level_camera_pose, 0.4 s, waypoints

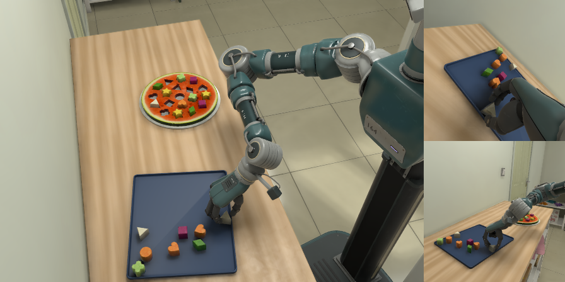R 35 1031 665, 0 100 0, -93 0 -37, 27, tips 15 26 124, 24 68 125, 7 68 125, -10 40 66, -21 39 60. Base. Camera 1067, 0 74 67, 100 0 0
R509758416500600500407500463027t500500500i500500500m500500500r500500500l500500500 B500500500

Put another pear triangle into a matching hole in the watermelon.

R509758416500600499407500463018t500505500i500495500m500495500r500500499
